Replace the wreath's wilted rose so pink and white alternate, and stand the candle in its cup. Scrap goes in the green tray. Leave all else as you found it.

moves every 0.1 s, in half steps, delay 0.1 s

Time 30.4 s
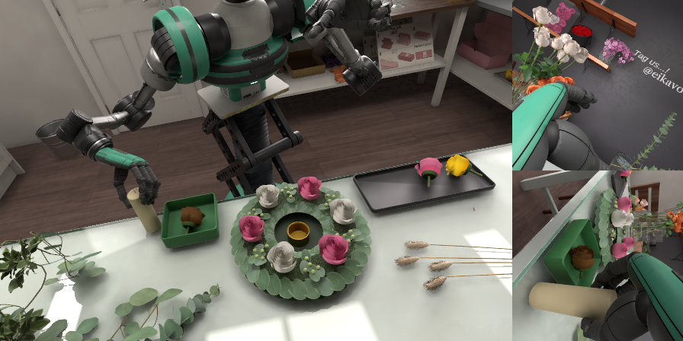C542 R415623368511576436599500517033t515523623i521572625m504570624r487567622l473569610e379619465 L531545389460509409416537540096t515512623i521394624m504394625r487393622l472396602e568617481

R512422497500498500500t502521495i500482496m500494499r500498500
R528406494500496500500t501517496i500485497m500496499
R557412488500492500500i500486497
R583430483500488500500t501516496i499487497
R599442480500486500500t502514497i499488497m500497499
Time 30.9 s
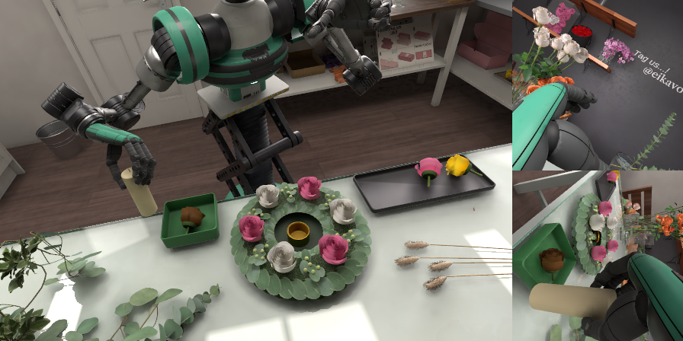C542 R421605366512577437598500519033t515523624i522572626m504569625r487564622l473567610e373613454 L531545389460509409416537540096t515512623i521394624m504394625r487393622l472396602e568617481

R604448479500486500500t502513498i499489498
R606454479498486498500t501512498m500498500
R608460479498486498500e491430417
R610466479498484498500t501512498e495420420
R610474477498484500500t501510498i500491498e503410420
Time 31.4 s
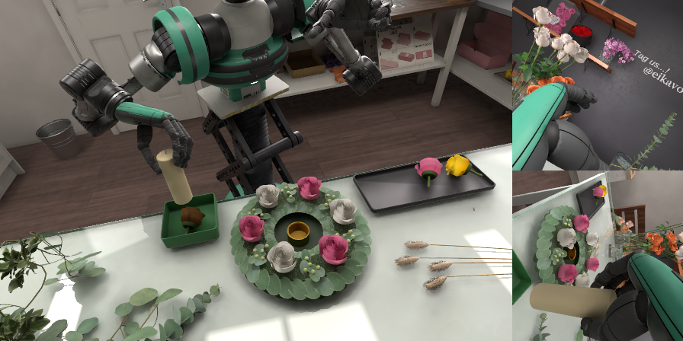C542 R450592361520577439595500532033t515522624i521571626m504569625r487564622l473567610e369595428 L531546389460509409416537540096t515512623i521394624m504394625r487393622l472396602e568617481

R612480477498484498500m501499499
R612486477498484498500t501509498
R612492477498484498500i499491498
R612498475498484498500t501510498
R612506475498486498500t501513498i499490498m500498500
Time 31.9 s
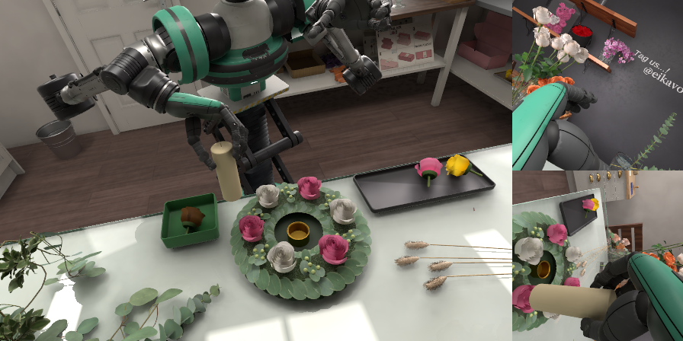C542 R476589356528577443590501544034t515522624i522571626m504569624r487564622l473567610e374573412 L531546389461509409416537540096t515512623i521394624m504394625r487393622l472396602e568617481

R608512475498486498500t501514497i499489497e572404445
R588512480496488498500
R565510486498490498500
R539506490498494498500t502512497
R522504493498496498500
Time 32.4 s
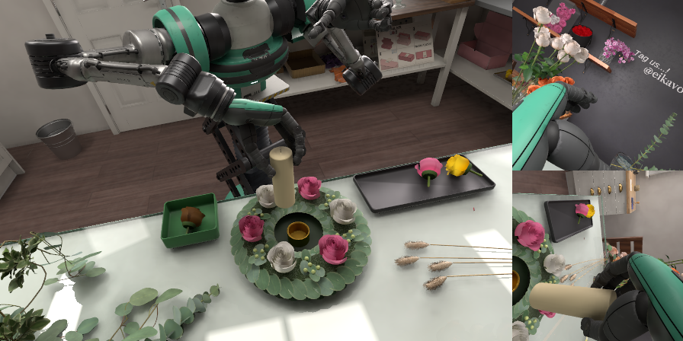C542 R500592351534577446584501554033t515522624i521571626m504569625r487564622l473567610e390551399 L532546389460509409416537540096t515512623i521394624m504394625r487393622l472396602e568617481

hold
R502498500t501514497m500498499
Rt501516497i500488498m500497499
Rt501517496i500487497
R500502500t501518496i499486497m500496499r500499500l500498500
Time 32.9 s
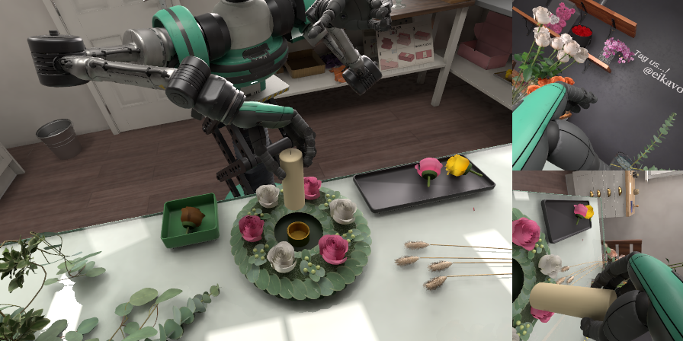C542 R503593351535577446583500555033t515522624i521571626m504569625r487564622l473567610e392550398 L531545389460509409416537540096t515512623i521394624m504394625r487393622l472396602e568617481

R500520506t501516497
R497542510502500498500t501515497i499487497
R497564512m500497499
R499576508t502514497i500489497
R502570504t502513498i500490498
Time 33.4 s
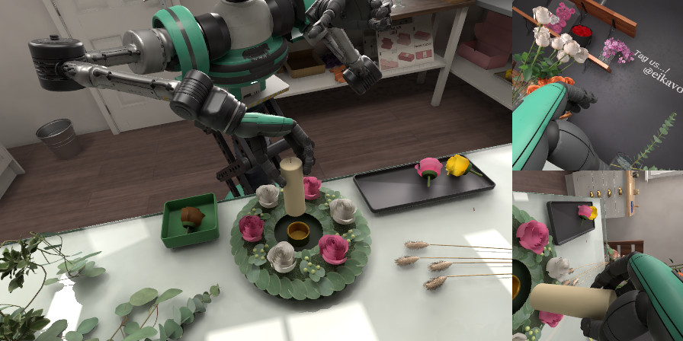C542 R503600352536577447583499555033t515522624i521571626m504568625r487563622l473565610e392552397 L531545389460509409416537540096t515512623i521394624m504394625r487393622l472396602e568617481

R504554500t501512498m500498500
R502534498
R502520498t501511498
R500510500t501510498i499491498m500498499
R500504500t501509498
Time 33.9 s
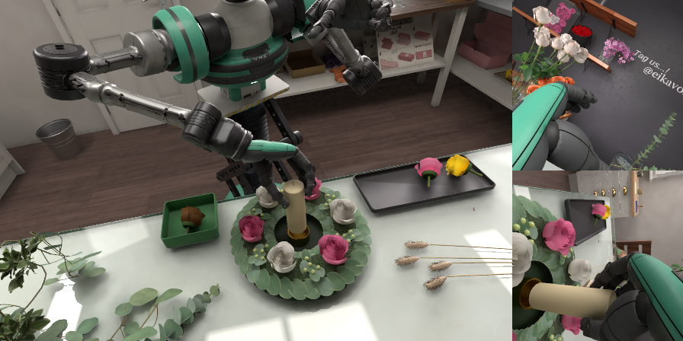C542 R504613352536577447583499555033t515522624i522571626m504569625r487563622l473565610e393555396 L532546389460509409416537540096t515512623i521394624m504394625r487393622l472396602e568617481

R500500500i499492498m500499499
Ri500491498
Rt501512498i500490498m500498500
Rt501514498i500489498
R500500502t501515497m500497499
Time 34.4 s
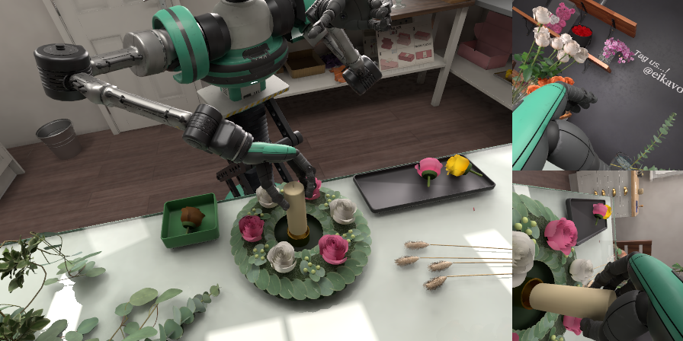C542 R504614352536577447583498555034t515521624i522571626m504569625r487563622l473565610e393555395 L531545389460509409416537540096t515512623i521394624m504394625r487393622l472396602e568617481

R500510504t501514497
R500520506t500511498i499490498m500498499
R500522504t500509498i499491498
R500516502i499492498
Rt501508499m500499500
